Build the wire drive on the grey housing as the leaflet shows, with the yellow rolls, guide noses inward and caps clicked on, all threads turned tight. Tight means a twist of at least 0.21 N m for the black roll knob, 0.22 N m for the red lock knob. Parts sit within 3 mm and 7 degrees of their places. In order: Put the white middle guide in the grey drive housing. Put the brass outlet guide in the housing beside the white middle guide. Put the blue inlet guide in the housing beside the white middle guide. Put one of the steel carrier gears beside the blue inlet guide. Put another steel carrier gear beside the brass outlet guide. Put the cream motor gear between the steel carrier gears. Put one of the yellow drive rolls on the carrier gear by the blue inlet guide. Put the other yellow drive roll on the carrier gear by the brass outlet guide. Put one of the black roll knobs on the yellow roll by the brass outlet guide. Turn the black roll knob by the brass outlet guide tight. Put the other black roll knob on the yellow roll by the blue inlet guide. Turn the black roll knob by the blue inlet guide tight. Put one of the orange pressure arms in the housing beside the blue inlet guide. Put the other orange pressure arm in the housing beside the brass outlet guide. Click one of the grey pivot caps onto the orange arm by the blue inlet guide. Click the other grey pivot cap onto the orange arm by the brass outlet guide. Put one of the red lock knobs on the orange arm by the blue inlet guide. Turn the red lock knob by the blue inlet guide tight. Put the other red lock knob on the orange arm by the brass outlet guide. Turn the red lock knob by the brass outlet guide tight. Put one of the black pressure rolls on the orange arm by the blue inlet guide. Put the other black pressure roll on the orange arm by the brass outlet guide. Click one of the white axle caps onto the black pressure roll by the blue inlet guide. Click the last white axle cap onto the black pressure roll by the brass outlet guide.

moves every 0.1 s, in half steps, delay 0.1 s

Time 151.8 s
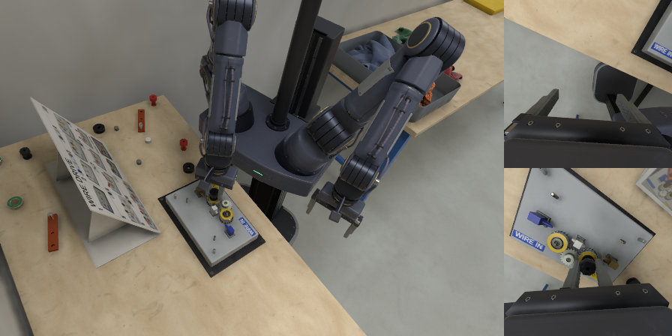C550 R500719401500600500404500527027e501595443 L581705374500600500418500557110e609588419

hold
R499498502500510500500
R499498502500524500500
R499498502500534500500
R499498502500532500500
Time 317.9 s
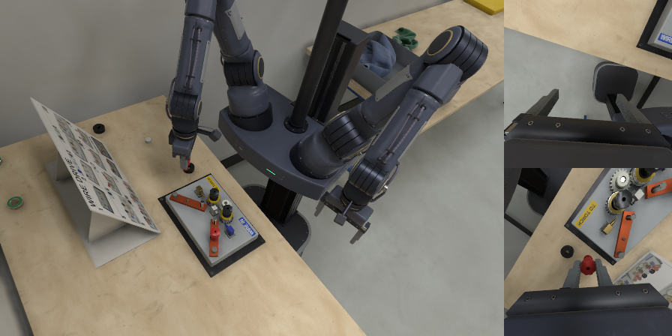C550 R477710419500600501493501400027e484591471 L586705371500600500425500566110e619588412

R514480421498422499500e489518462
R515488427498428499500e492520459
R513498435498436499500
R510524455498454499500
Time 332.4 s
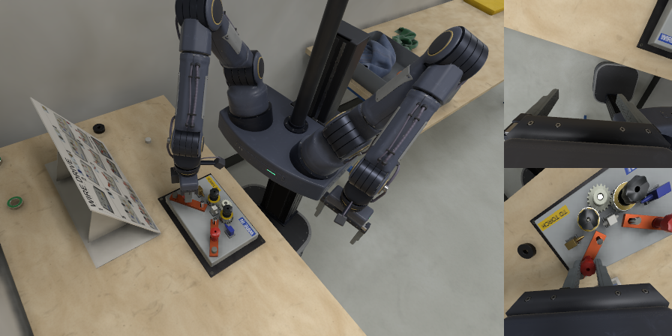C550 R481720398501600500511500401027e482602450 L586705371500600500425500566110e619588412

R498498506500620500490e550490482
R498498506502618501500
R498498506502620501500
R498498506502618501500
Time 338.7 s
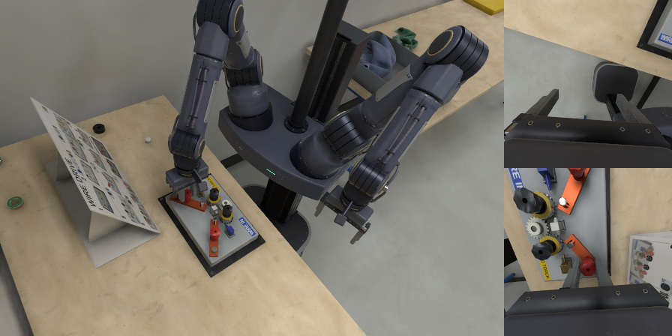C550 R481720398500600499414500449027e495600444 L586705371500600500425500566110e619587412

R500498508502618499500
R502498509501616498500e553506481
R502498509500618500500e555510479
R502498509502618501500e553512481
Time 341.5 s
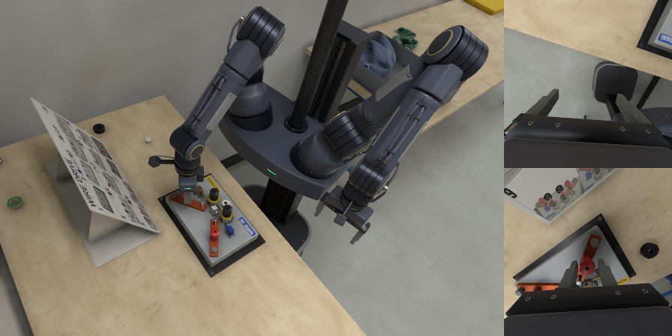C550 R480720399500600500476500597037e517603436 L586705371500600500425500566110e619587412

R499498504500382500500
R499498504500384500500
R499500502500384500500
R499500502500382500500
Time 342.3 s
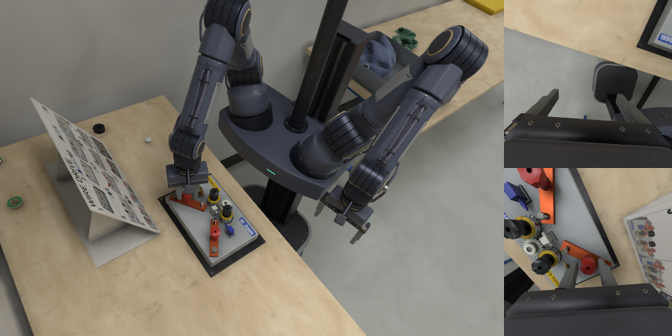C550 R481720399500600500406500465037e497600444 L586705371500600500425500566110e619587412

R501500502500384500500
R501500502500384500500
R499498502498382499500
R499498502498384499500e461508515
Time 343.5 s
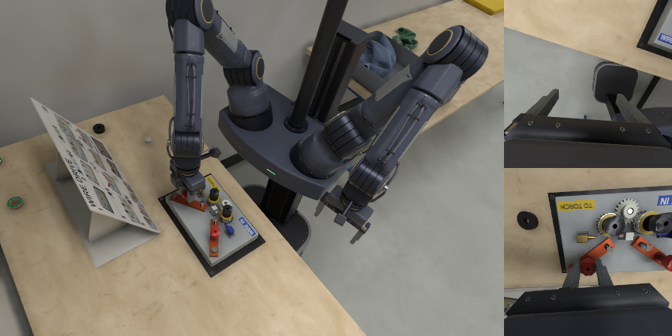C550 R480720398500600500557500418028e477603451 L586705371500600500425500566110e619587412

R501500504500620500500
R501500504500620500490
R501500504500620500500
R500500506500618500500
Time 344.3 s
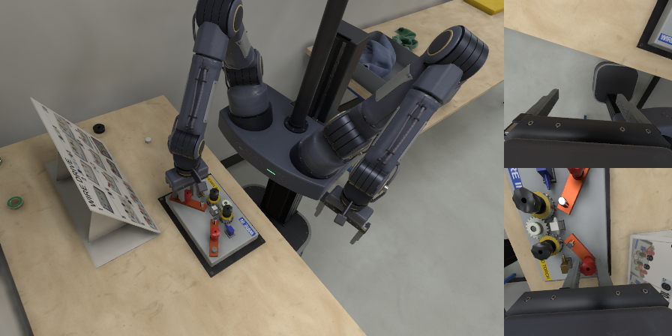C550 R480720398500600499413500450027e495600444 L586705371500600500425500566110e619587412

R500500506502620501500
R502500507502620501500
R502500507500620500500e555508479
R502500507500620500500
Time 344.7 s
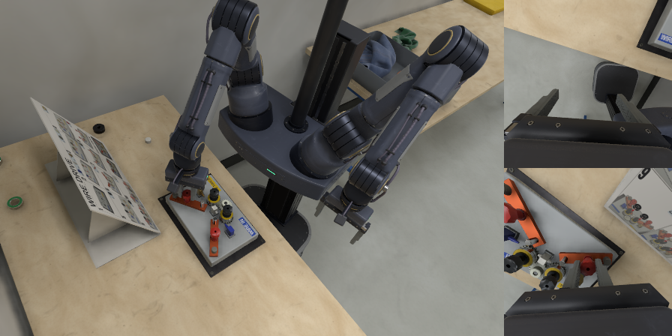C550 R480720398500600500405500531027e504600441 L586705371500600500425500566110e619587412

R502500507501618498500
R502500507501618498500
R502500507501620498500
R502500507501620498500e557524478
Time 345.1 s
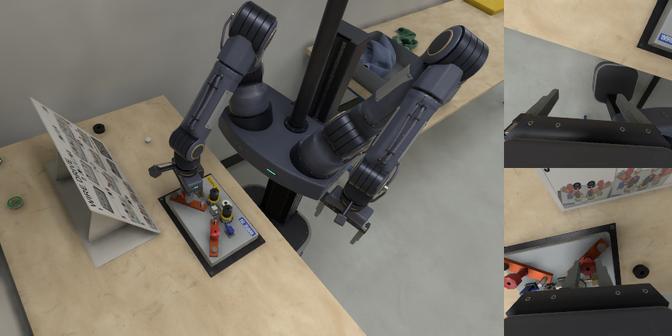C550 R480720398500600500459500591027e514602437 L586705371500600500425500566110e619587412

R503500505500620500500
R503500505500622500500
R503500505500610500500
R503500505500570500500
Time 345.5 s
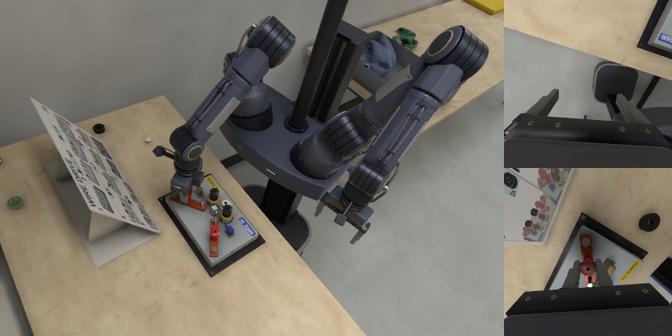C550 R480720398500600500542500591027e525607433 L586705371500600500425500566110e619587412

R503500505500530500500
hold
hold
R499498502
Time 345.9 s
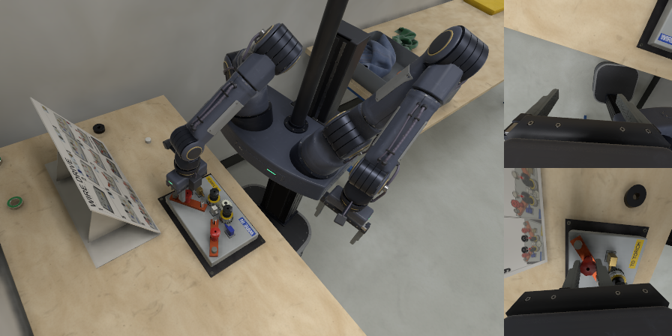C550 R480720398500600500568500574027e529609431 L586705371500600500425500566110e619587412

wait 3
R501500504500494500510
R503500505500482500500
R503500505500446500500
R503500505500408500500
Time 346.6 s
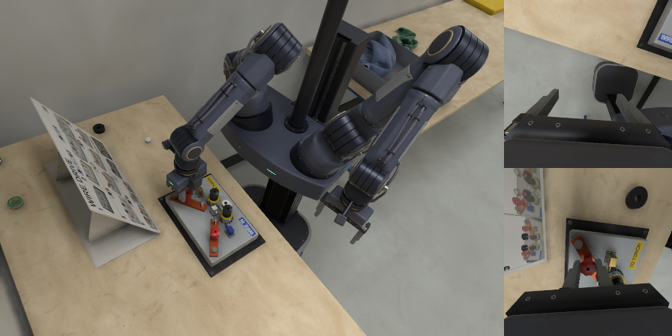C550 R480720398500600500564500577028e528609431 L586705371500600500425500566110e619587412

R499498502500386500500
R499498502500382500500
R499498502500380500500e452482516
R499500502500384500500
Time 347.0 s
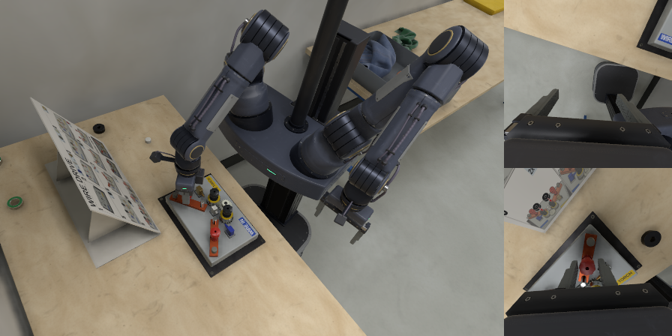C550 R481721399500600500496500600037e519604435 L586705371500600500425500566110e619587412

R499498502500382500500
R499498502500382500500
R499498504500382500500
R499500504500384500500
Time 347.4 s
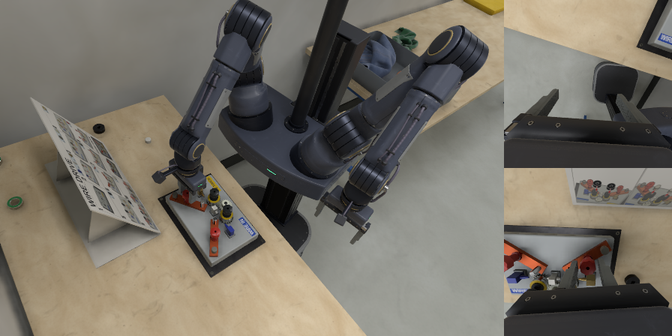C550 R481721398500600500423500564037e509601439 L586705371500600500425500566110e619587412

R499498502500384500500e457496516
R501498502500384500500
R501498502500380500500
R499500504500382500500
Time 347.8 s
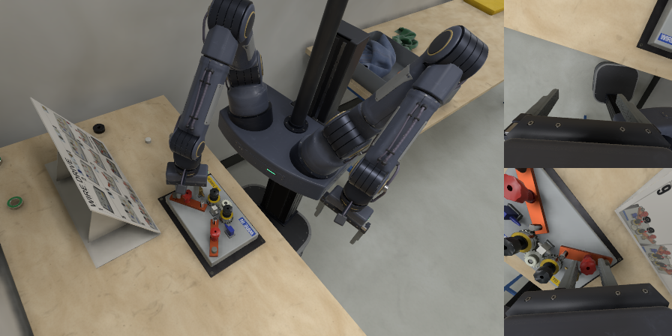C550 R481720398500600500401500486037e499600443 L586705371500600500425500566110e619587412

R499500502500382500500
R501498502500384500500
R501498502500382500500e461506515
R499498502500382500500
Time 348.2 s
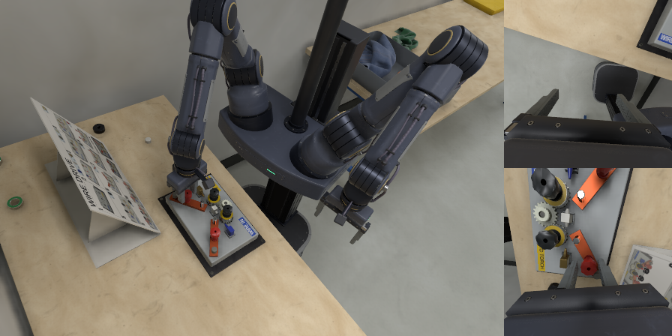C550 R481721399500600500444500417037e489600446 L586705371500600500425500566110e619587412

R499500502500384500500
R499500502500384500500
R501500502498384499500
R501498502498388499500
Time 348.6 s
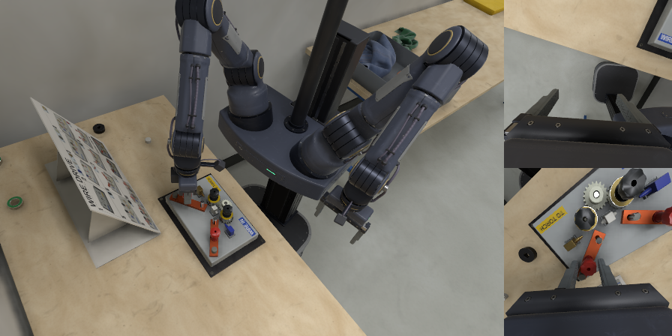C550 R480721399500600500524500403037e481602449 L586705371500600500425500566110e619587412

R499498504500428500500
R499498502500472500500
hold
hold
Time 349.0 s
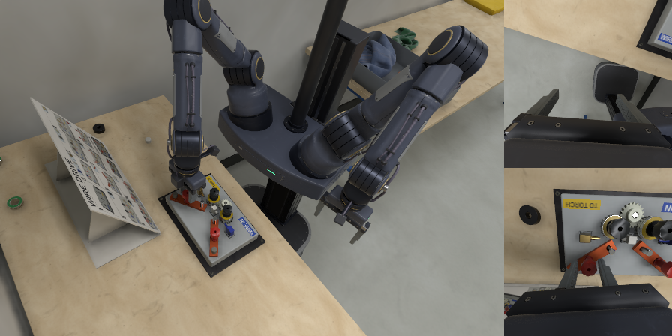C550 R480721399500600500570500429037e475604452 L586705371500600500425500566110e619587412

R501500502500506500482e507498496
R501500502500518500500e512496495
R501500502500552500500
R499498502500586500500
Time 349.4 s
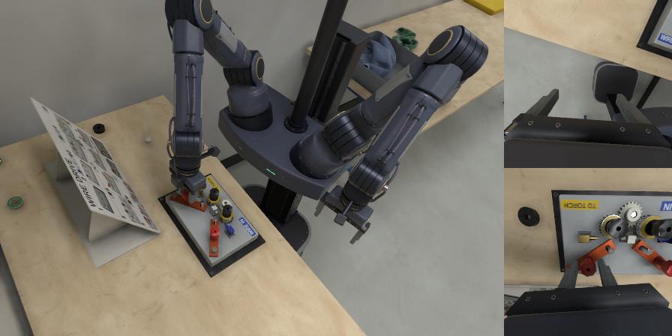C550 R481721399500600500566500425037e476604451 L586705371500600500425500566110e619587412

R499498502500606500500
R499498504500608500500
R499498504500610500500e543488484
R498498506500610500500
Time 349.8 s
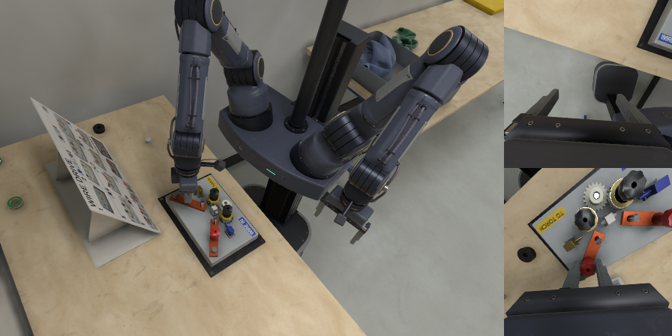C550 R481721398500600500506500400027e482602449 L586705371500600500425500566110e619588412

R498498506500608500490
R498498506502608501500
R498498506502608501500
R500498508502608501500
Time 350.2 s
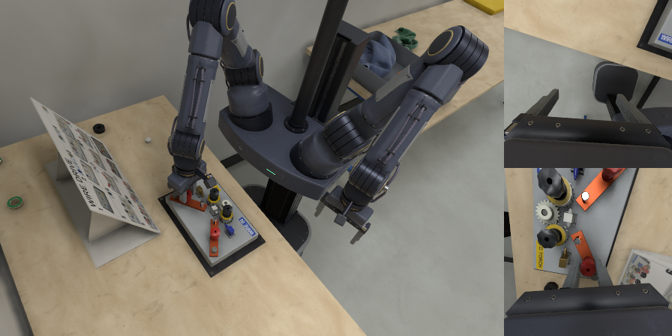C550 R481721398500600500434500425027e491600446 L586705371500600500425500566110e619587412

R500498508500610500500e548498484
R500498508500608500500e550500482
R500498508502610501500
R502498509502602499500
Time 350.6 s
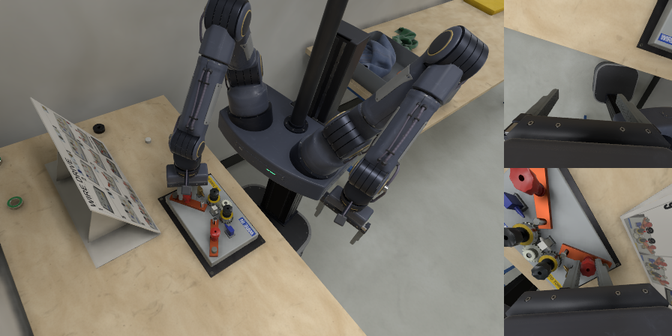C550 R480721398500600499400500493027e500600442 L586705371500600500425500566110e619587412

R502498509502586499500
R502498509502566499500
R502498509502556499500
R504498509502552499500
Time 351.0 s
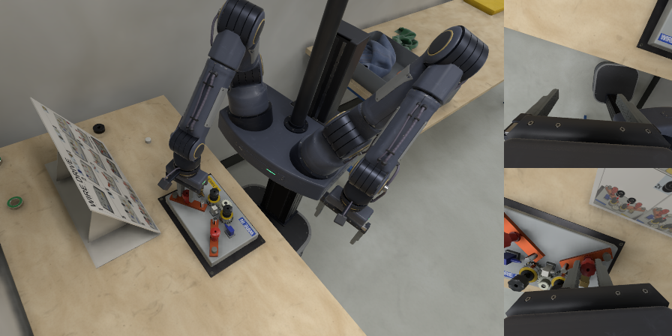C550 R480721398500600499414500552027e507601440 L586705371500600500425500566110e619587412

R504498507502540501500
R504498507500528500500
R502498507501520498500
R499498502500496500500
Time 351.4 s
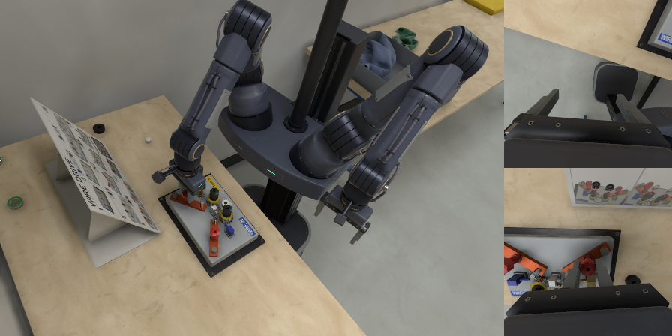C550 R480721398499600500432500574028e510601438 L586705371500600500425500566110e619587412

hold
hold
hold
hold
R499498502500506500500
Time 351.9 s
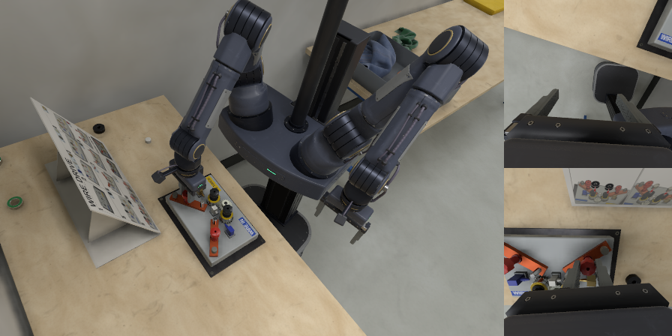C550 R480721398499600500432500573027e510601438 L586705371500600500425500566110e619587412

R499498502500514500500
R499498502500520500500
R499498502500522500500
hold
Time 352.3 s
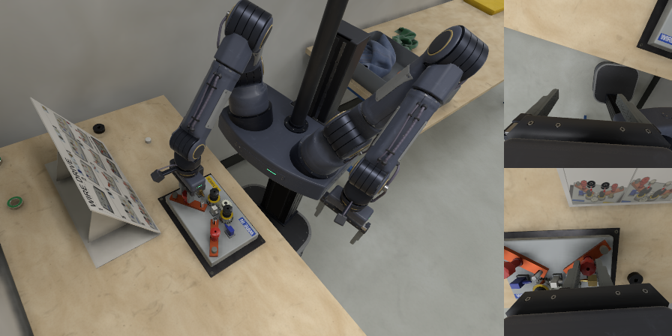C550 R480721398499600500437500578028e511602438 L586705371500600500425500566110e619587412

hold
R501498502500504500500
hold
hold
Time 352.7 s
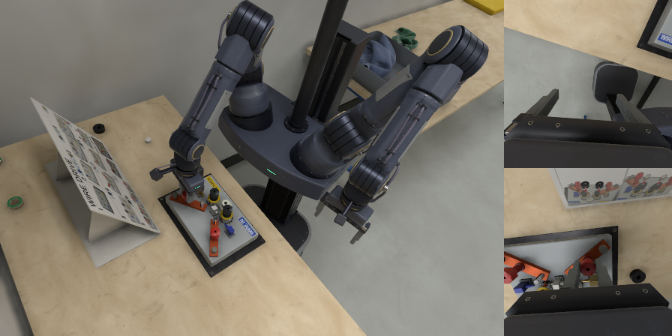C550 R480721398499600500442500581027e511602438 L586705371500600500425500566110e619587412

R501498502500508500500
R499498502500516500500
R499498502500520500500
R499498502499518502500
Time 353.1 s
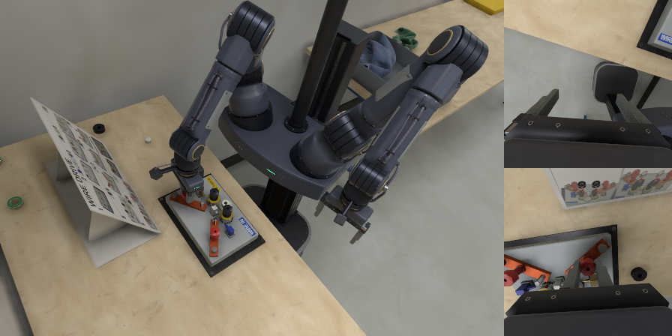C550 R480721398500600500446500584028e512602437 L586705371500600500425500566110e619587412

R501498502499512502500
hold
hold
R501498502500508500500
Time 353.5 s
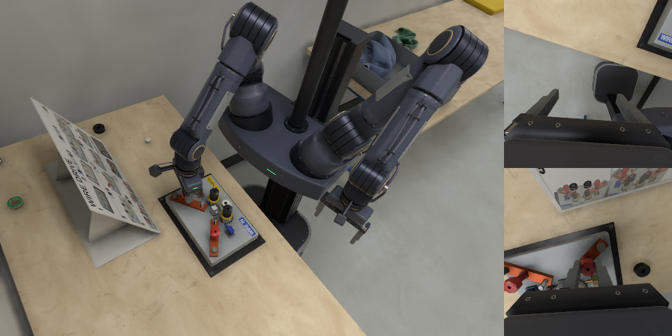C550 R480721398499600500454499589027e514602437 L586705371500600500425500566110e619587412

R501498502500516500500
R501498502500518500500
R499498502500518500500
R499498502500514500500
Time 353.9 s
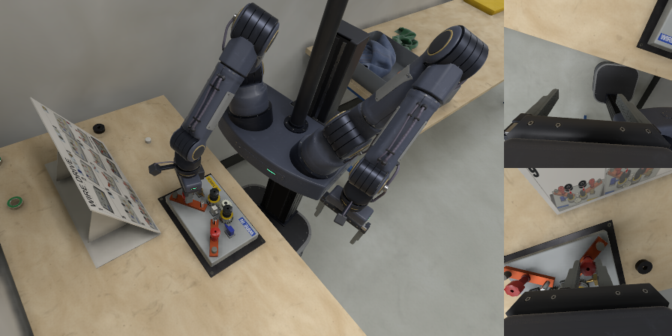C550 R480721398499600500460499592027e515603437 L586705371500600500425500566110e619587412

hold
hold
R499498502500502500510
R499498502500502500509
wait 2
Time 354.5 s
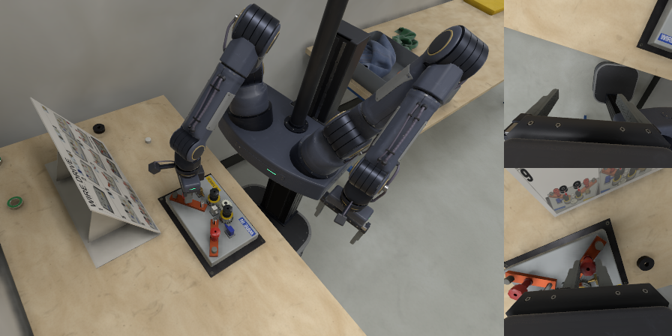C550 R480721398499600500465499594027e515603436 L586705371500600500425500566110e619587412

hold
hold
R501498504
R501484504498500499500
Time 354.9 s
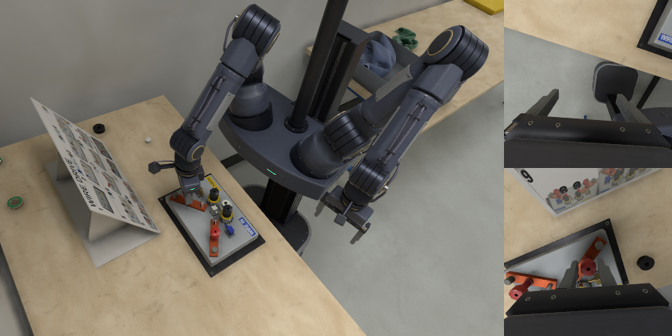C550 R480721398499600500466499594036e515603436 L586705371500600500425500566110e619587412

R501468504
R499448512498498499500
R497444526500496500522
R496464555500490500500
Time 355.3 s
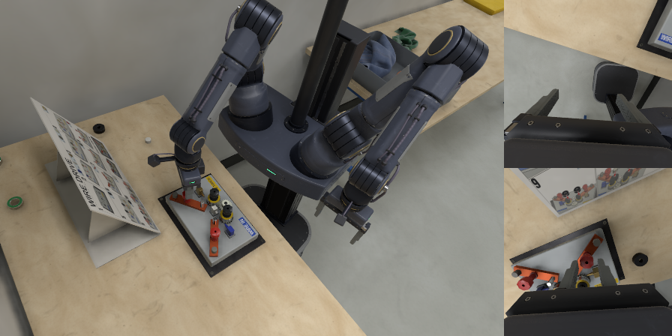C550 R480713399499600499465501594036e516599440 L586705371500600500425500566110e619587412

R492494585501484498500
R490516611501478498500e471472548
R489524621500476500500e465474549
R491528622502476501500
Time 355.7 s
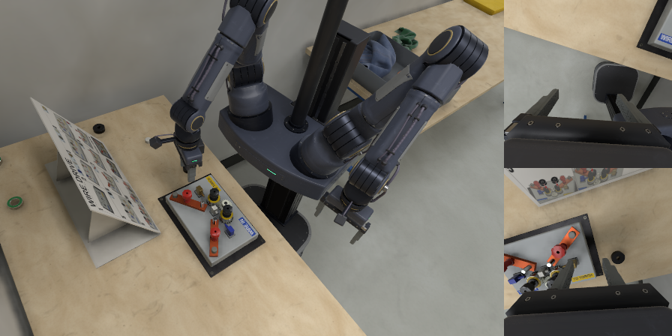C550 R479713417500600499454501589058e512593451 L586705371500600500425500566110e618587412

R492532610502478501500
R494542579502484501500
R498550549500490500500
R500544523
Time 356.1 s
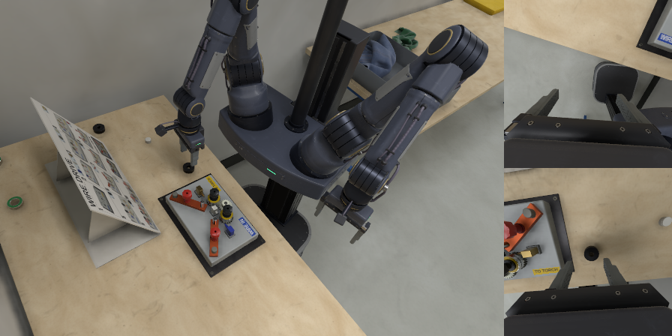C550 R477720437500600500442500581058e503590458 L586705371500600500425500566110e618587411

R500528508
R501514502
hold
hold
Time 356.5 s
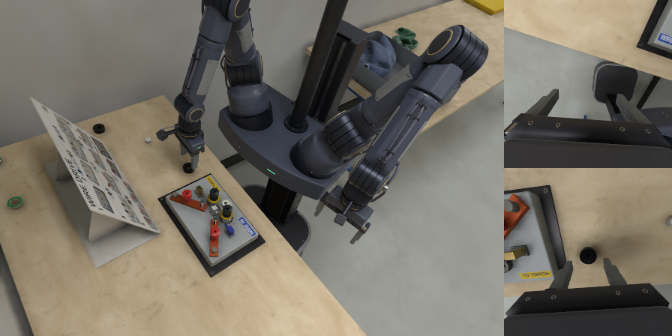C550 R477726438500600500441500581058e497593454 L586705371500600500425500566110e618587412

R499498502
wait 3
R499512502
R499526502
R499540502
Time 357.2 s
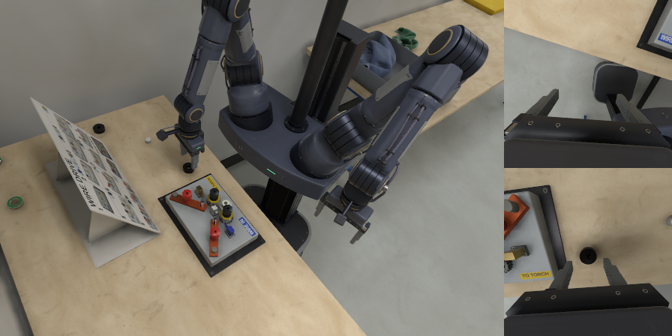C550 R477727438500600500441500581058e496594453 L586705371500600500425500566110e618587412

R498544501
R499536502
R499526502
hold
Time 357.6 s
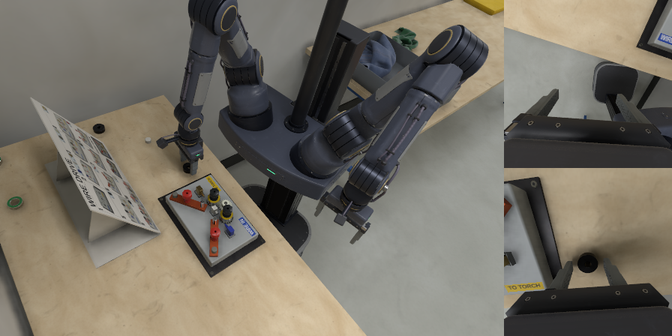C550 R477735438500600500441500581058e489600447 L586705371500600500425500566110e618587412

hold
hold
R501500502500500500469
hold
